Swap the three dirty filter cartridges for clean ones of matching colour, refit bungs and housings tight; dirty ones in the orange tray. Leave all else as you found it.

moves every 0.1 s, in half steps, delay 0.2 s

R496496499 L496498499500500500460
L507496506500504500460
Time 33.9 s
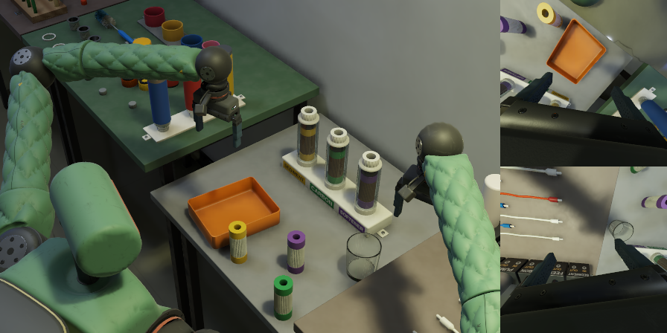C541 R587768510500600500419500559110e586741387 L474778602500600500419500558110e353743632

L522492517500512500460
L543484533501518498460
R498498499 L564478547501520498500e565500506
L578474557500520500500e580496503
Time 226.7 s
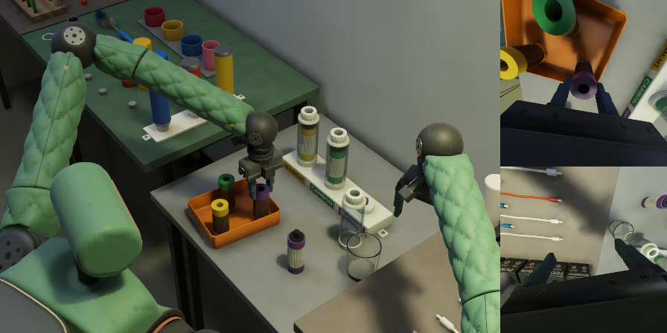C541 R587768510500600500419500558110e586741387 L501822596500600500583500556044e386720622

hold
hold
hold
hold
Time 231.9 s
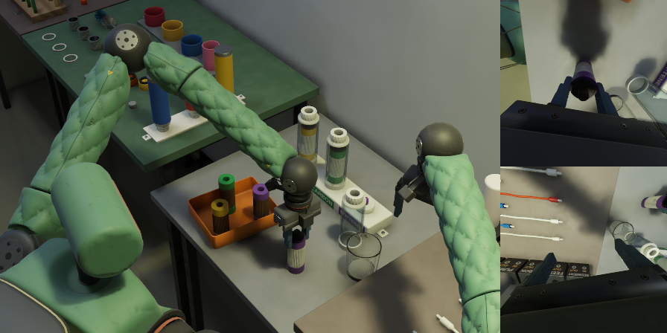C541 R587768510500600500419500558110e586741387 L523823552500600500583500556043e422713606

hold
L496498499
L496500499
hold
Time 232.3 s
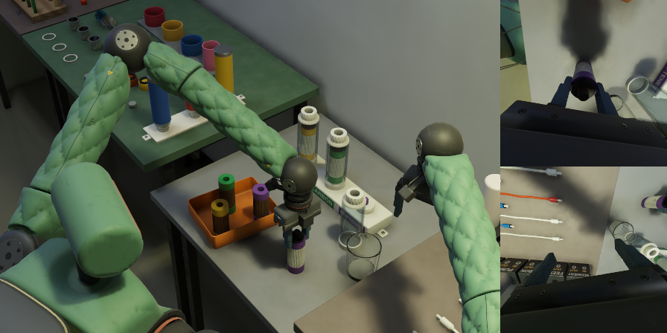C541 R587768510500600500419500558110e586741387 L523823552500600500583500556043e422713606

hold
L498484501
L498468506
L506460524
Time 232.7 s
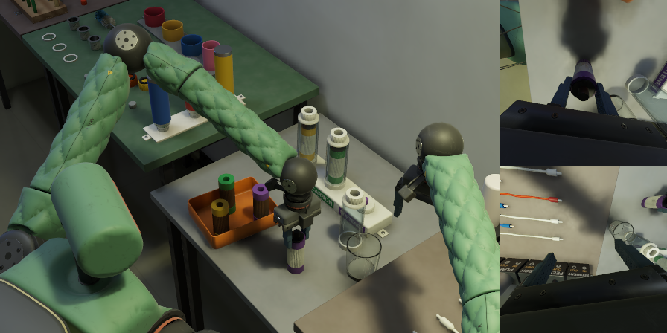C541 R587768510500600500419500558110e586741387 L523823552500600500583500556043e422713606

L516460548
L526462572
L532466588
L536470593
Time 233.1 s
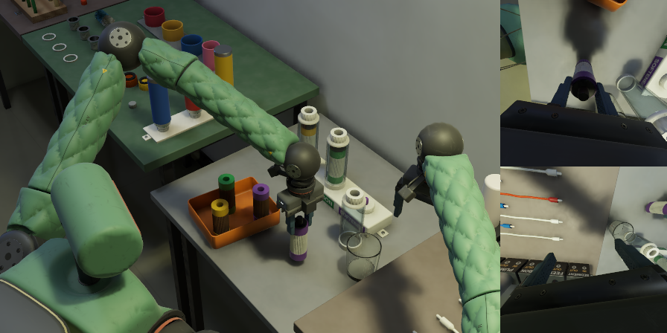C541 R587768510500600500419500558110e586741387 L525815559500600500583500556043e418712607

L540470588
L550470580
L561468571
L573468560
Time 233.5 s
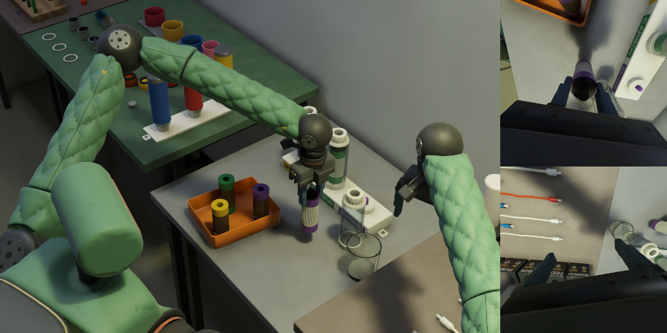C541 R587768510500600500419500558110e586741387 L534809578500600499583501556043e417716611

L584470550
L589472539
L591472530
L587478524
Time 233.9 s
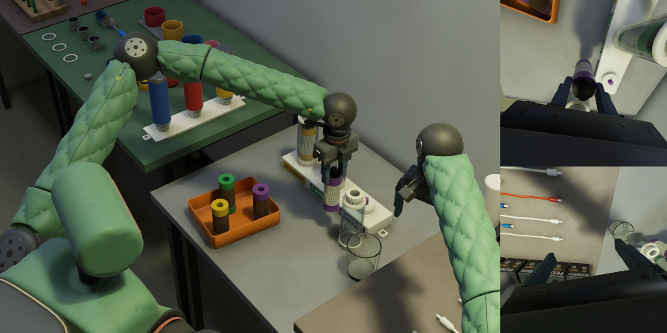C541 R587768510500600500419500558110e586741387 L551803591500600499583501555043e426721609

L581482521
L560492515
L537500508
L513502504
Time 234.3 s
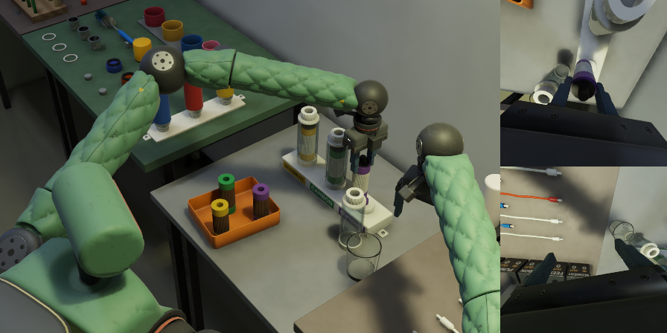C541 R587768510500600500419500558110e586741387 L567800595499600499583501556043e441726603

hold
hold
hold
L499510498
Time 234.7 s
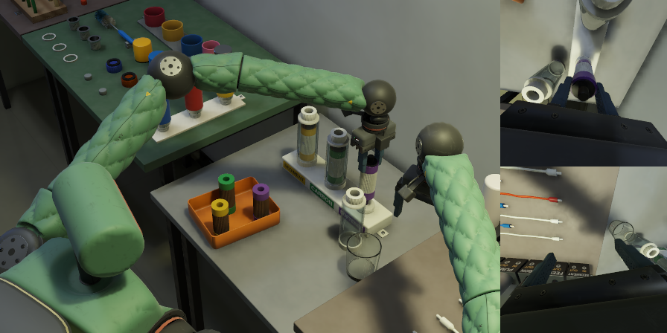C541 R587768510500600500419500558110e585740387 L573800597500600500583500556043e446729601

L501522498
L499526498
L496520499e520518495
L496518499
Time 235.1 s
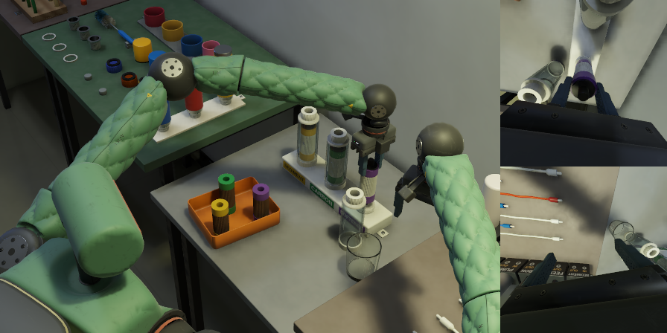C541 R587768510500600500419500558110e585741387 L573804596500600500583500556043e446730601

L496526499
L496534499
L498542499
L498546499
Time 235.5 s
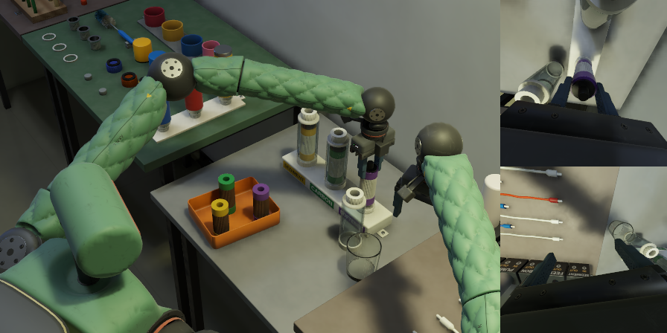C541 R586767509500600500419500558110e586740387 L573805596501600500583499556043e447730601

L498546499
L498538499
hold
hold
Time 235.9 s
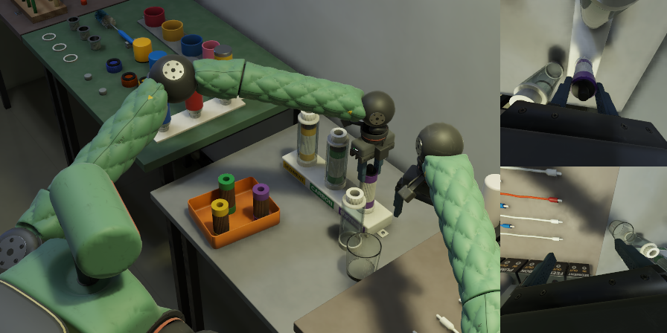C541 R587768510500600500419500558110e586740387 L573808596500600500583500556043e447732602

hold
L498518499
L498504499500500500516
L498500499
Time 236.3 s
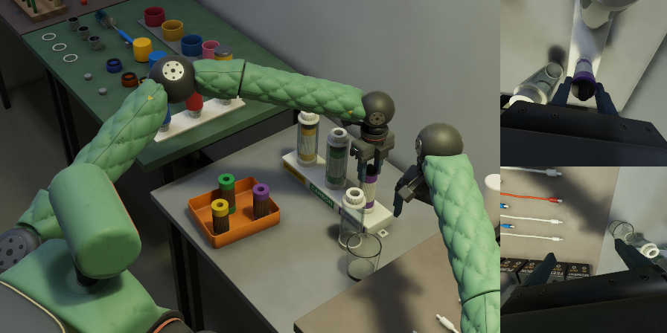C541 R587768510500600500419500558110e586740387 L573808596500600500583500556043e448732602

hold
hold
L493488496
L493472496
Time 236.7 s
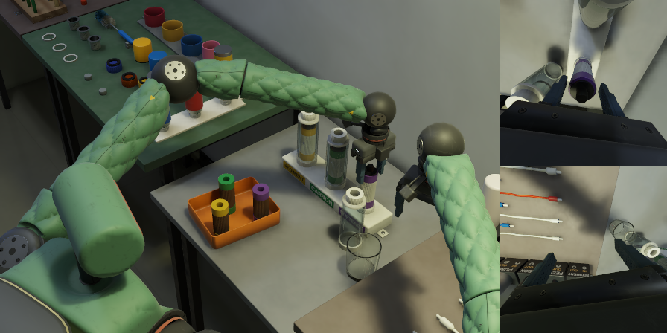C541 R587768510500600500419500558110e586741387 L573809597500600500583501556059e447732602

L494456498
L495440495
L488434484
L474450453
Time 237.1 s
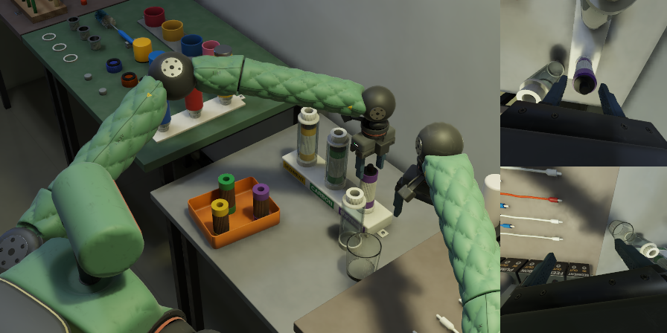C541 R587768510500600500419500558110e585741387 L573803596500600500583500556059e446730601

L456470426
L448494411
L451506414
L462518435
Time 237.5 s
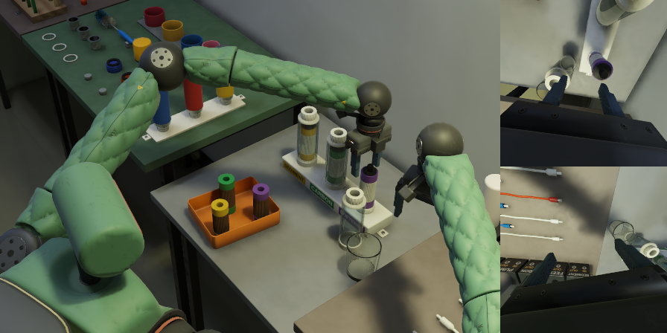C541 R587768510500600500419500558110e585741387 L567794585500600500583499556059e442722600

L477518463
L488514482
hold
hold
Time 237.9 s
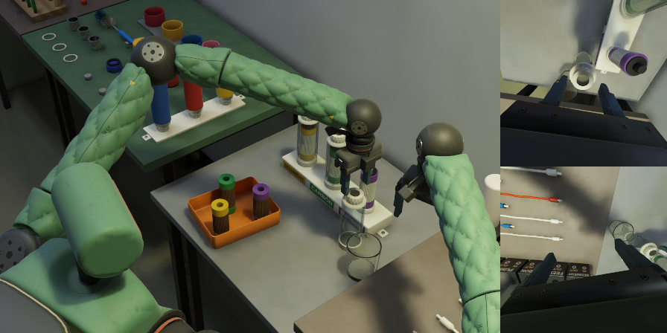C541 R587768510500600500419500558110e585740387 L560798573500600500583500556059e438718600

hold
hold
hold
L498514501
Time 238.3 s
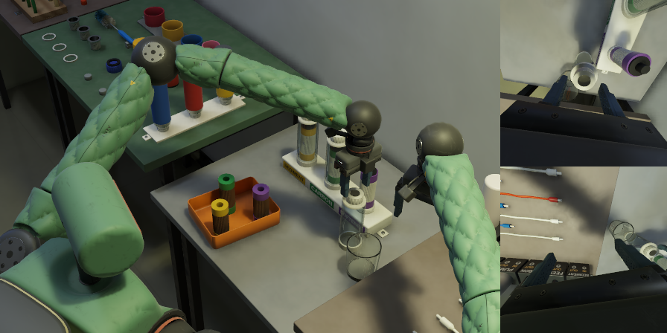C541 R587768510500600500419500558110e586740387 L560798572500600500583500556059e438718600

L499530502
L498534501
L498528499
L496516499
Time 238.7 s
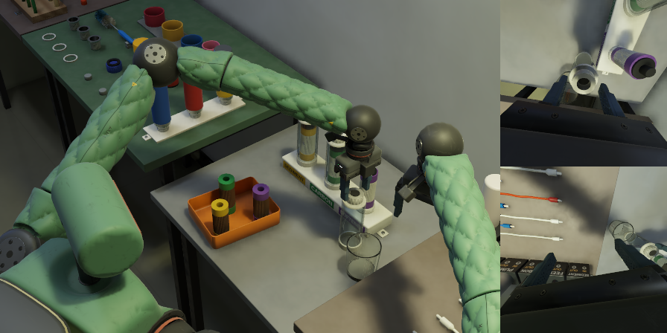C541 R587768510500600500419500558110e585741387 L560803573500600500583500556059e438719600

hold
hold
L498496499500500500470
hold
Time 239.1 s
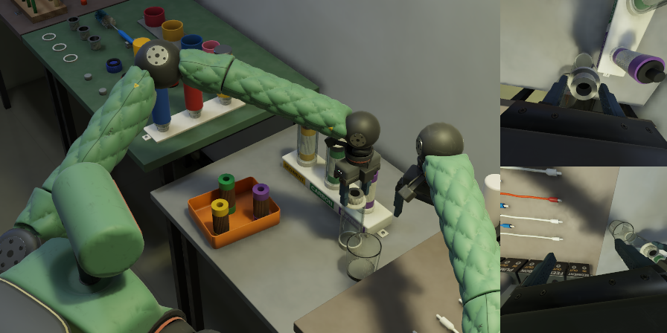C541 R587768510500600500419500558110e585741387 L560806573500600500583500556059e439721601

hold
hold
hold
hold
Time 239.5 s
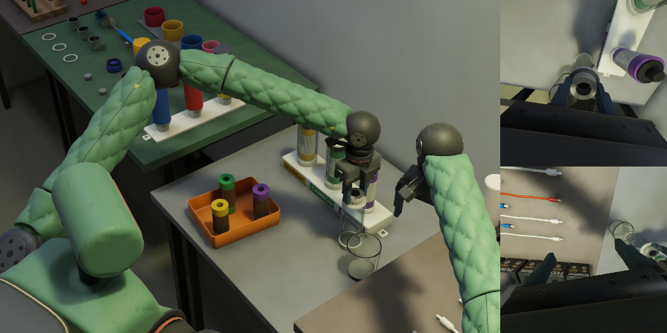C541 R587768510500600500419500558110e585741387 L560806573500600500583500556043e439721601

L496480499500488500500
L496460499500478500500
L498432501500476500500
L498410501500476500500e502466471
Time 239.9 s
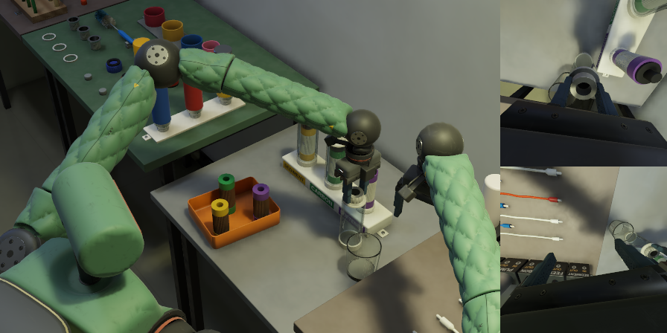C541 R587768510500600500419500558110e585741387 L560804573500600500580500560043e439720600

L497398503500474500500
L501394504501474498500
L502392509500474500500
L505396514500476500500
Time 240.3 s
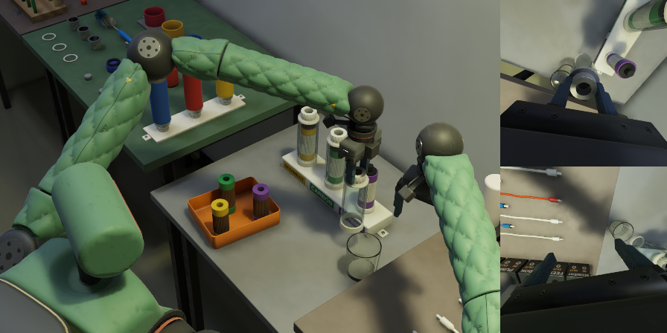C541 R587768510500600500419500558110e585741387 L560786573500600500567500574043e437711595

L509396521500476500500
L512404530500474500500
L519418545500474500500
L528440557502476501500
